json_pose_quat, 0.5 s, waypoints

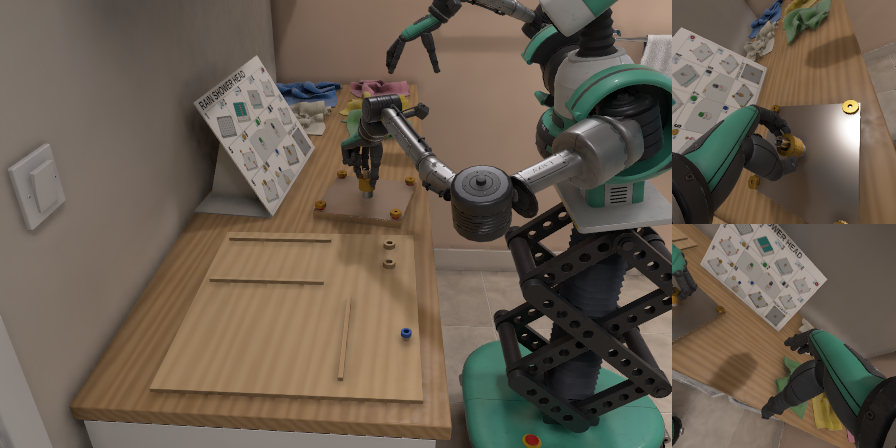R 399 -327 239, 0 0 -100, 100 0 0, 96, tips 15 -12 123, 21 106 124, 4 106 125, -13 107 122, -28 104 102. L 505 -22 70, 0 0 -100, -45 89 1, 37, tips 17 -22 124, 25 -74 125, 7 -75 125, -9 -40 61, -21 -40 55. Base. Camera 446 1185 625, 10 -87 -49, -100 -10 -3
{"right": {"position": [0.399, -0.327, 0.239], "rotation": [0.002, -0.707, -0.707, 0.000], "gripper": 0.096, "thumb": [0.015, -0.012, 0.123], "index": [0.021, 0.106, 0.124], "middle": [0.004, 0.106, 0.125], "ring": [-0.013, 0.107, 0.122], "little": [-0.028, 0.104, 0.102]}, "left": {"position": [0.505, -0.022, 0.070], "rotation": [0.001, 0.233, -0.972, -0.003], "gripper": 0.037, "thumb": [0.017, -0.022, 0.124], "index": [0.025, -0.074, 0.125], "middle": [0.007, -0.075, 0.125], "ring": [-0.009, -0.040, 0.061], "little": [-0.021, -0.040, 0.055]}, "base": [0.000, 0.000, 0.000]}

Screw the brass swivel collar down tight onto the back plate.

{"right": {"position": [0.400, -0.328, 0.239]}, "left": {"position": [0.505, -0.024, 0.069], "rotation": [0.003, 0.706, -0.708, 0.000], "gripper": 0.034, "thumb": [0.015, -0.024, 0.124], "index": [0.024, -0.072, 0.125], "middle": [0.007, -0.072, 0.125], "ring": [-0.009, -0.040, 0.066], "little": [-0.021, -0.039, 0.059]}}
